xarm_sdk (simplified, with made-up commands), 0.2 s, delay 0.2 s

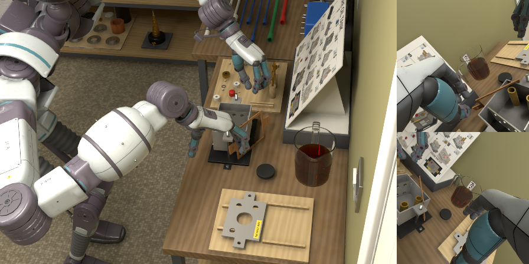R 665 -276 1040, 0 0 -100, 94 34 0, 118, tips 21 -12 152, 30 127 154, 6 127 154. L 725 20 1026, 14 -14 -98, -89 42 -18, 13, tips 21 -41 153, 34 -74 155, 9 -75 154. Base. Camera 934 -1412 2238, -19 69 -70, 98 20 -7
right.set_servo_cartesian([665.3, -276.4, 1039.6, -180.0, 0.1, 109.7])
right.set_gripper_position(845)
right.move_thumb(21.1, -11.5, 152.5)
right.move_index(29.6, 127.0, 154.4)
right.move_middle(5.7, 127.3, 154.4)
left.set_servo_cartesian([724.8, 19.9, 1025.8, -169.4, -3.8, -116.1])
left.set_gripper_position(92)
left.move_thumb(21.3, -41.1, 153.3)
left.move_index(33.6, -74.2, 154.8)
left.move_middle(9.0, -74.7, 154.4)
base.move(0.0, 0.0, 0.0)

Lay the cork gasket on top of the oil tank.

right.set_servo_cartesian([665.2, -276.5, 1039.5, -180.0, 0.1, 109.7])
right.move_thumb(21.1, -11.6, 153.2)
right.move_index(29.9, 127.8, 154.3)
right.move_middle(5.6, 127.6, 154.4)
left.set_servo_cartesian([739.3, -8.5, 1011.8, -168.3, -3.8, -120.2])
left.set_gripper_position(95)
left.move_thumb(21.5, -40.8, 153.5)
left.move_middle(9.0, -74.9, 154.5)
base.move(0.0, 0.1, 0.0)
